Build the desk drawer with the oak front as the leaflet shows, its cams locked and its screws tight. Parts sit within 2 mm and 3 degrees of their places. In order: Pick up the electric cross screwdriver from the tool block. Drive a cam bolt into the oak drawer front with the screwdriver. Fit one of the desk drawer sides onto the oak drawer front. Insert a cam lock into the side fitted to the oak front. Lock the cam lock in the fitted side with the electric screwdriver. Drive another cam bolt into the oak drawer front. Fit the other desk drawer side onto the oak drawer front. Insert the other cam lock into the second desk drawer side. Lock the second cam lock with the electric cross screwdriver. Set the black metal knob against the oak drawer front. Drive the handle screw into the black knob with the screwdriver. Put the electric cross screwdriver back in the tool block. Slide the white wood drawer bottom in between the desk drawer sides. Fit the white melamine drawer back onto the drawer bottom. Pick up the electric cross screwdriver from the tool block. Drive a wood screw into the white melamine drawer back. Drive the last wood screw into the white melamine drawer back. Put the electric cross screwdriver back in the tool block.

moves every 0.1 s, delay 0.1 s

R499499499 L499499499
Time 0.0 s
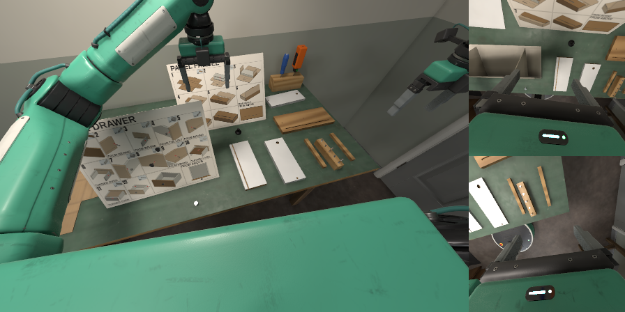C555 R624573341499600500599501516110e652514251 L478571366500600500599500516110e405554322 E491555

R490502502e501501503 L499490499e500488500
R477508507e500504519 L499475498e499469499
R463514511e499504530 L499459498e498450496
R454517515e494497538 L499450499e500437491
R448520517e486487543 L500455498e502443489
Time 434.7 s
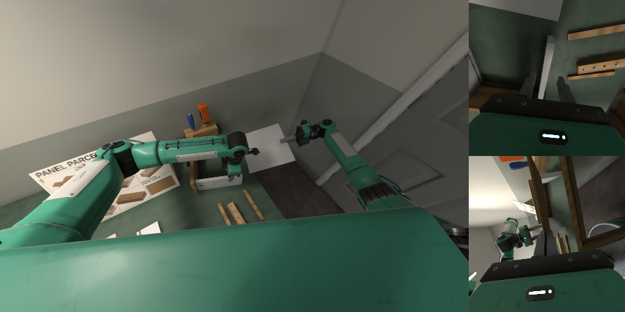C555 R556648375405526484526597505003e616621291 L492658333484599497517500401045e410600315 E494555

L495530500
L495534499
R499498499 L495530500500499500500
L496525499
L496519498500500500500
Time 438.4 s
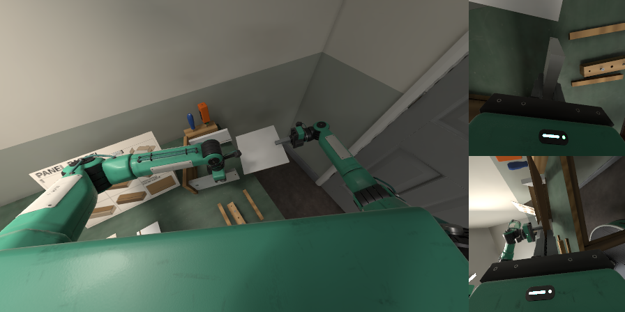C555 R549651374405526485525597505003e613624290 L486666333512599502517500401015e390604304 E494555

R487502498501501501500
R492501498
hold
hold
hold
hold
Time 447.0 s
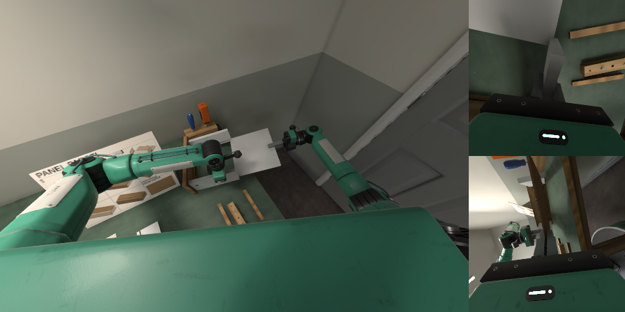C555 R541654372404525486525597504003e610627288 L486666333511599502517500401015e391604304 E494555

R494499499500498499500
R494499499
R494500498
R494500498
R494500498
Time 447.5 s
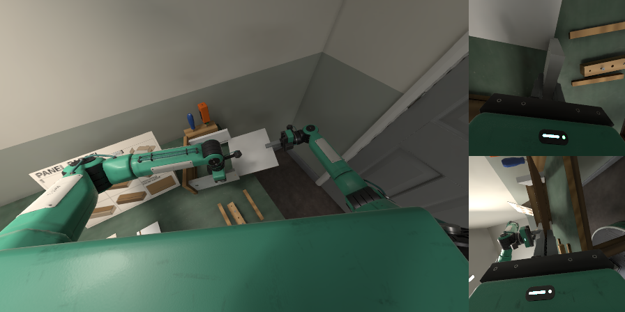C555 R538654372405526484526597505003e609628289 L486666333511599502517500401015e391604304 E494555

R494500498
R494500497
R494500497
R494500497
R496500498
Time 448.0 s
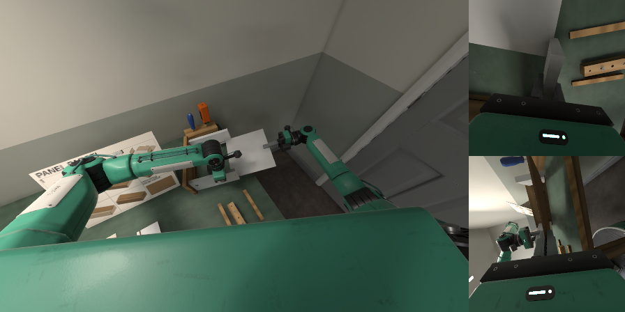C555 R535655372405526484526597505003e607628289 L486666333511599502517500401015e391604304 E494555

R498499498
hold
hold
hold
R497500498
R492502497500499501500
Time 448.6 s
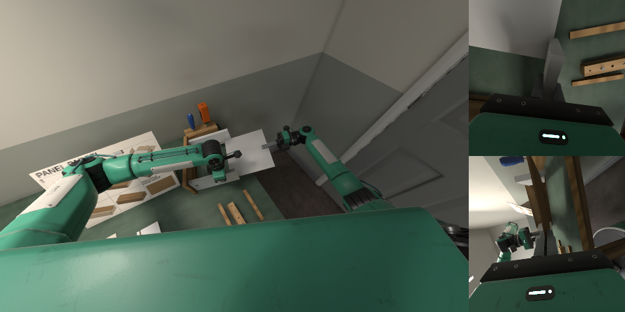C555 R534655371405526484526597505003e607629289 L486666333511599502517500401015e391604304 E494555

R488503497
R486503496500500501500
R485502496
R484503496500500501500
R482503496
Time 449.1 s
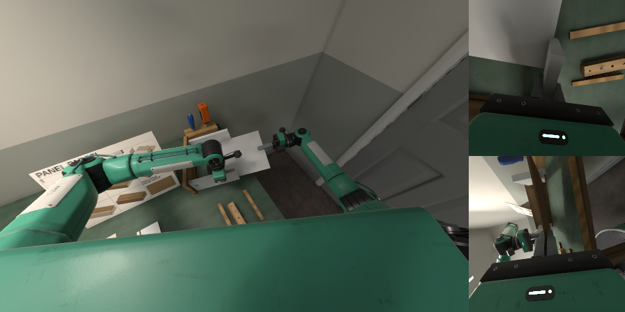C555 R528657370404525484525597505003e604631289 L486666333511599502517500401015e391604304 E494555

R478504495
R476504495
R476504495
R476504495
R476504495499499500500
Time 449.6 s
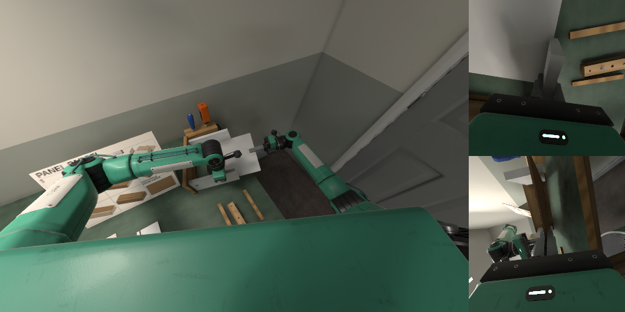C555 R517660369404525484524597504003e598634289 L486666333511599502517500401015e391604304 E494555

R476505495
R476504494
R476505494
R476504494500499500500
R477504495
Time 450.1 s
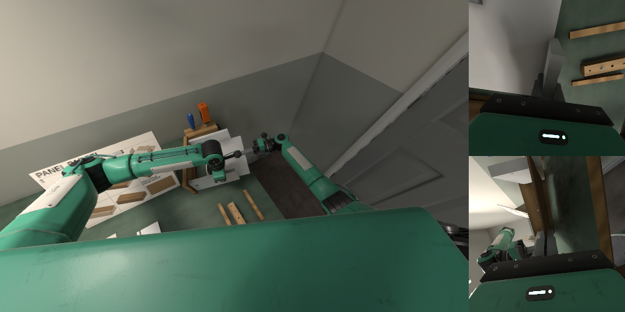C555 R504664366405525484525597504003e591636289 L486666333511599502516500401015e391604304 E494555

R477504495
R482503495
R491501497
R498499498
hold
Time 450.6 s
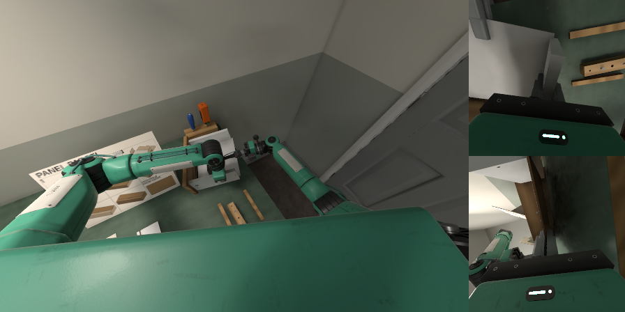C555 R494666365405525484525597504003e586638290 L486666333512599502517500401015e391604303 E494555

hold
R499499498
R497499498
R495499497
R495499497
R495500497
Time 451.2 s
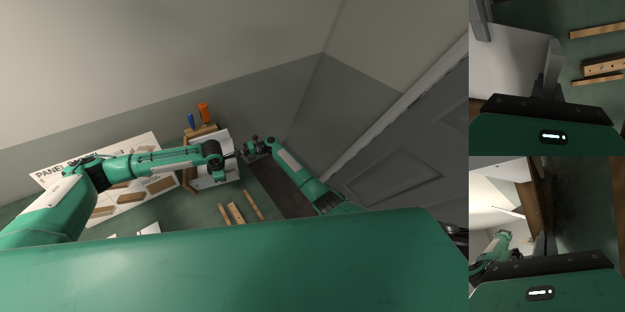C555 R493666365405525484525597504003e585638290 L486666333511599502517500401015e391604303 E494555

R495500497
R495500498
R495499498
R495499498
R495499497
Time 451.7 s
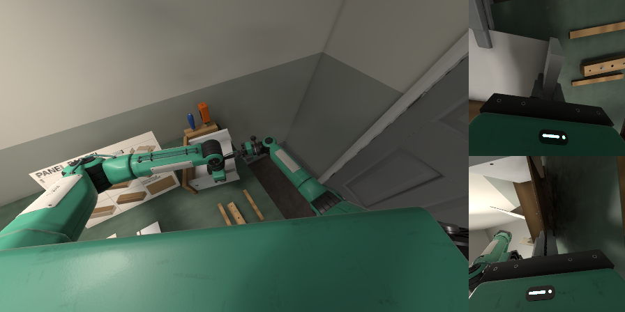C555 R491667364405525484525597504003e583639290 L486666333511599502517500401015e391604304 E494555

R495500497
R494500497
R494500497
R500498499500500500500 L500499499500500500500
hold
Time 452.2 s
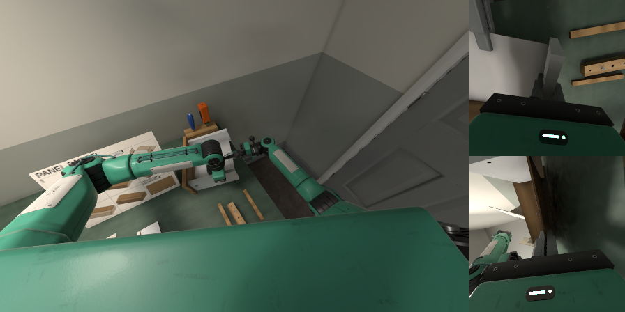C555 R489667364405525483524597504003e582639290 L485666333511599502517500401015e391604303 E494555

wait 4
R500498498
R498498498
R496499497
R494500497
R494500497
hold
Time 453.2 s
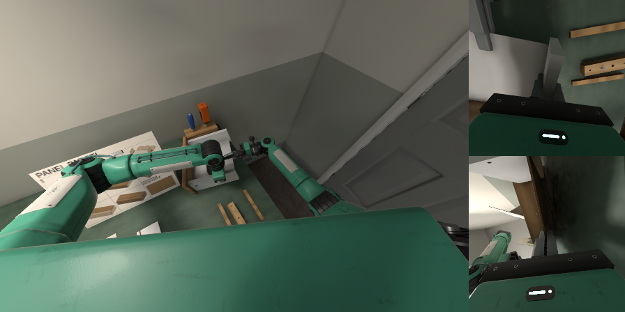C555 R489667364405525483525597504003e582639290 L485666332511599502517500402015e391604303 E494555

R495499497
R495499497
R494499497
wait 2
R495499497
hold
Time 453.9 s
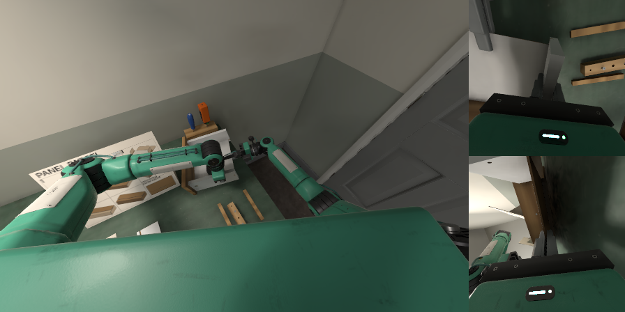C555 R488668364405525483524597505003e581639290 L485666332511599502518500402015e390604303 E494555

R495499497500501500515
R495499497500501500513
hold
hold
R503499500
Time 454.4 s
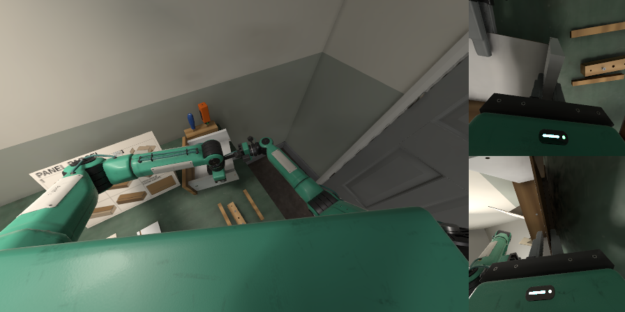C555 R487667364405525483524597504016e581639290 L485667333510599502518500402015e391604304 E494555

R515496502
R529492504
R543487505
R551483504501499499500
R554481497505498496500
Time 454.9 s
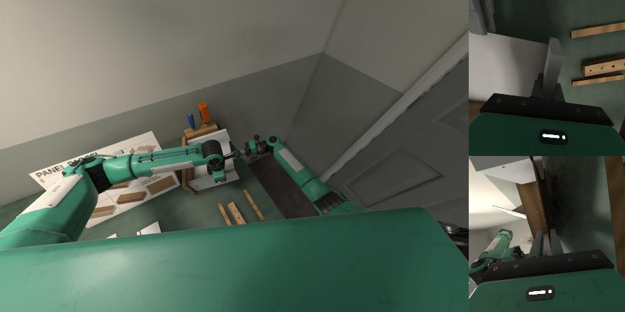C555 R498665365405525484525597504016e588638289 L485667333510599502518500402015e391604304 E494555

R552480490512496491500 L503498499500501499500
R545481485519492486500 L512499503500497500500
R538483483524489482500 L522500507500492501500
R534486484525486480500 L527501510499489502500
R532487485524484480500 L527500510499488502500
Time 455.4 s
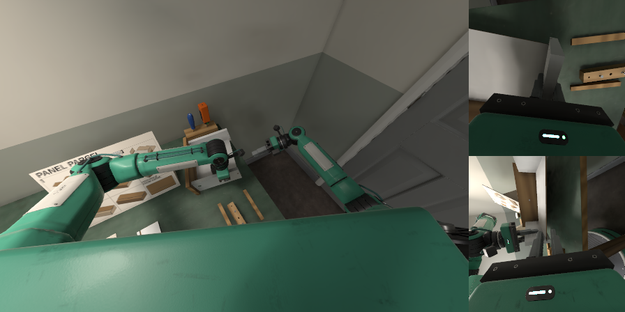C555 R524655360414548484542585533016e611630284 L490667335509600502525500403015e396606306 E494555

R530487486522482480500 L526501510499487502500
R529487486521481479500 L524502511498486503500
R529488486519479479500 L523503511497485504500
R530487486518478478500 L522504511497484504500
R531485486516477478500 L519504512497484503500
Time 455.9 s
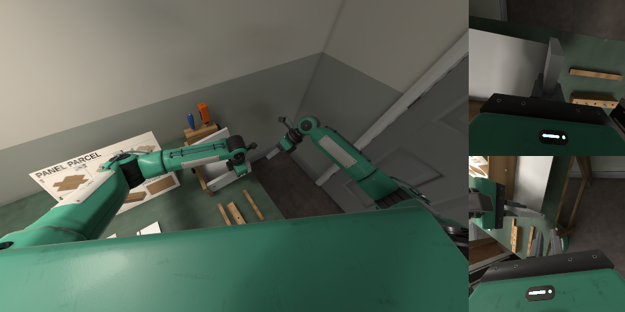C555 R540649353445582488548544576016e626616286 L504669341503600502548500412015e414609310 E494555

R532484485513476478500 L515503512497484503500
R534482484511474477500 L511502512497484502500
R536480483508475478500 L509502511497483502500
R532481484505480482500 L506501511497483501500
R525485487503486487500 L504500510498483500500
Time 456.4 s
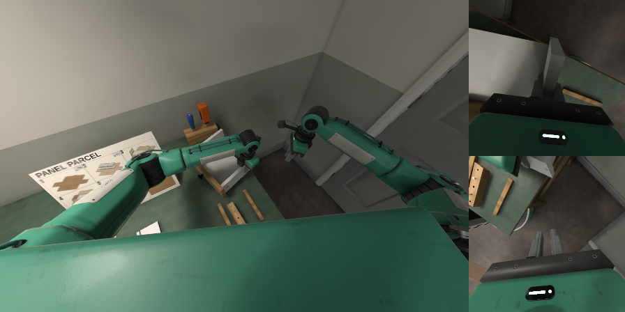C555 R559641345487599495517507598016e635601288 L512672348497600497572500430015e428610312 E494555

R513491492501493493500 L500499510498483500500
L496500509498483500500e505499501
R499499499 L493500508498483500500
L491499508498483500500
L488499507498483499500
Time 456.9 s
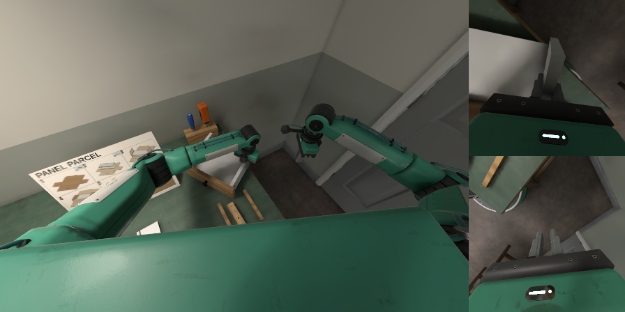C555 R566637342500600497505503600016e638597288 L512673354496600494590501455015e432611312 E494555

L485499506498483499500
L479501505498483500500
L475502504497483500500
L477502502496486499500
L482503501496490499500
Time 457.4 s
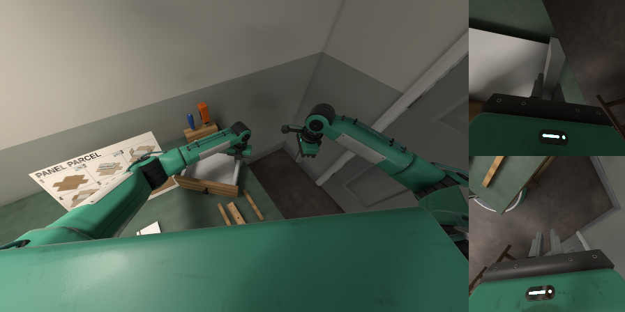C555 R566637342500600497505503600016e638597288 L503675358498599490599500485015e427613310 E494555

L491503501496495499500
L497502500497498499500
L500500500498499499500
hold
hold
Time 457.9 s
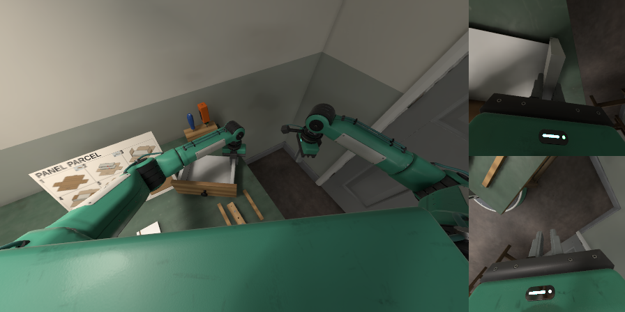C555 R566637342500600497505503600016e638597288 L498677359498599484600500494015e426614309 E494555

hold
hold
L500498498499499498500
hold
L500499499
L500501499500499499527
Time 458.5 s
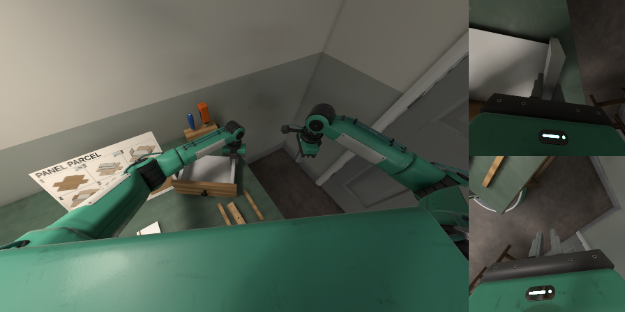C555 R566637342500600497505503600016e638597288 L498677359499599483600500494015e426614309 E494555

hold
hold
hold
L499490500
L499473503
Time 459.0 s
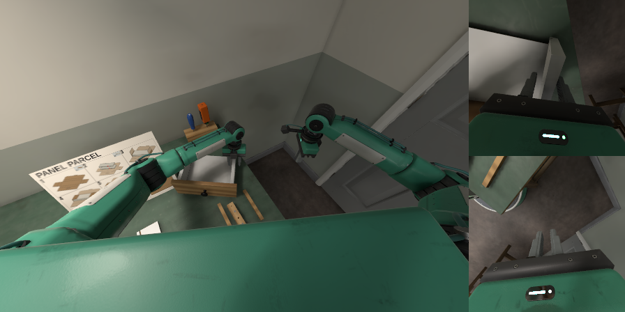C555 R566637342500600497505503600016e638597288 L498677359499599483600500494042e426614309 E494555

L499461505e496483512
L499458505
L498461504
L498466501
L494466495504500500500
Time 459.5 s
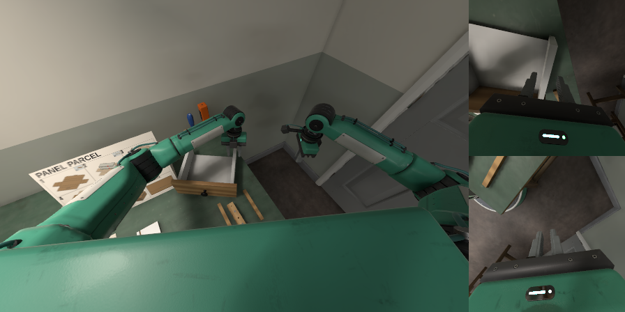C555 R566637342500600497505503600016e638597288 L498658362500599484600499495042e424607314 E494555

L488462490511500500500
L483459487517500499500
L481459486520500499500
L483463487519500500500
L488471490513500500500
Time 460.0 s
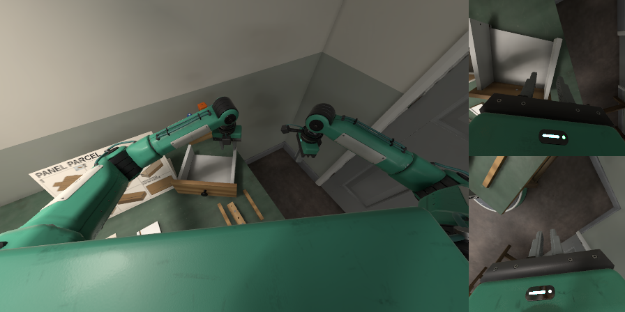C555 R566637342500600497505503600016e639597288 L491637357501599510600500494042e410603313 E494555

L493482494506500500500e489492500
L496492497
hold
L499500498500500500500
hold
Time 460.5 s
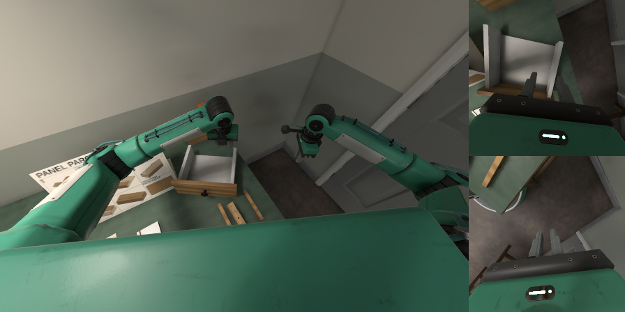C555 R566637342500600497505503600016e639597288 L489631355501598519600500494042e404601312 E494555

hold
B499497503
B496489512
B493476524
B490464536
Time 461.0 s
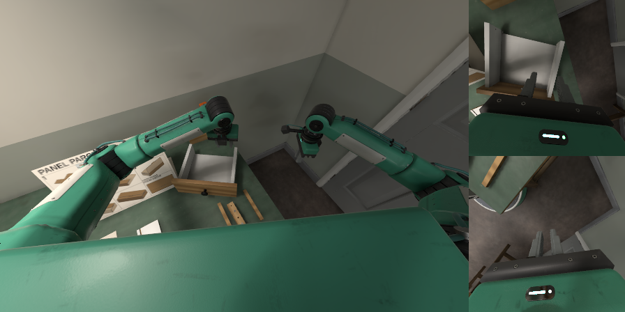C555 R566637342500600497505503600016e639597286 L489631354501598519600500494042e405601313 E494555

L504499499 B487454547
B485447555
B484441560
B484439563
B484440562
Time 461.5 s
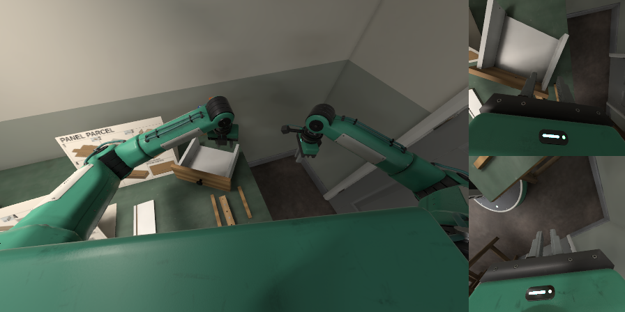C555 R566637342500600497505503600016e637597286 L489631355501598519600500494042e403601316 E494555

B485443559
L498499499 B486449553
B489458543
B491469531
B494481520
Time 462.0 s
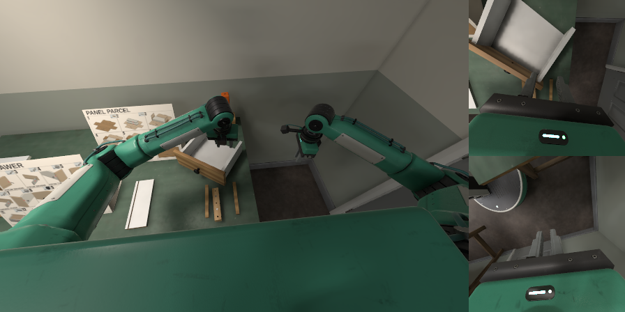C555 R565637343500600497505503600016e636597287 L488631355501598519600500494042e402601314 E494555

B498492509
B499489512
B498477526
B497462542
B496451554
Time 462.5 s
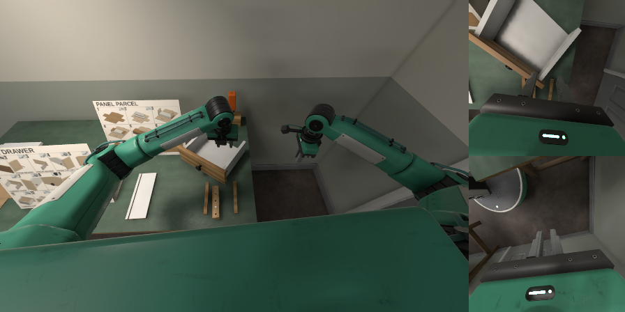C555 R567637342501600497505503600016e640597286 L490631355501598519600500495042e406601314 E494555

B496444562
B497442564
B497446560
B497453553
B497464541
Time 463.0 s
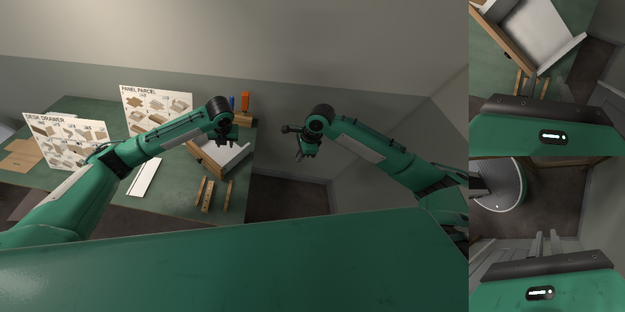C555 R565638342500600497505503600016e636597285 L489631355501598519600501494042e403601315 E494555

B498478524
B500490511
B503489511
B506476522
B509461535
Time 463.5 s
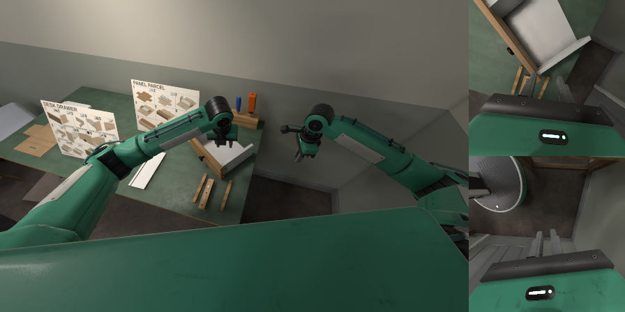C555 R565637342500600497505503600016e639597289 L489631355501598519600500495042e404601313 E494555

B512451544
B515445550
B516443553
B515445551
B512451545
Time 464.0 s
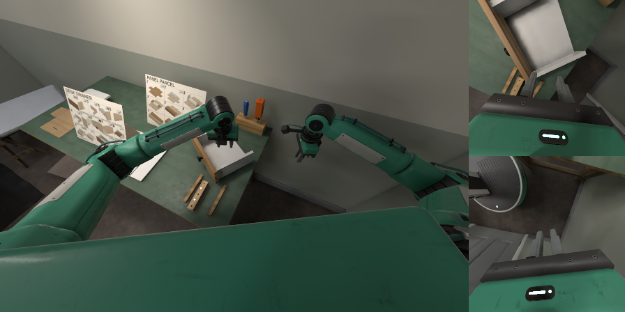C555 R566638343500600497505503600016e636597284 L489631355501598519600501494042e402601314 E494555

B509463535
B506475524
B503489510
hold
hold
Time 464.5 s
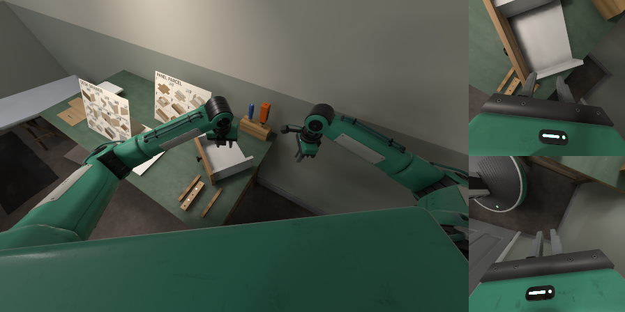C555 R565637342500600496505504600016e637597288 L488631354501598519600500495042e402601312 E494555

hold
hold
hold
hold
hold
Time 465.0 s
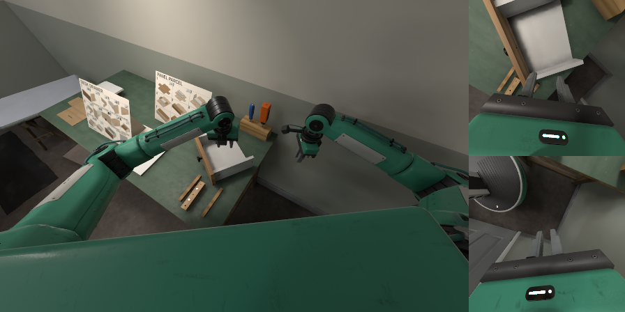C555 R566637342500600497505503600016e638597288 L489631355501598519600500494042e404601312 E494555

hold
R499501499 L499501499
R500507499e499509501 L500507499e501508500
R500515499e499517501 L500516499e501517501
R499522499e499523501 L499523499e500523500
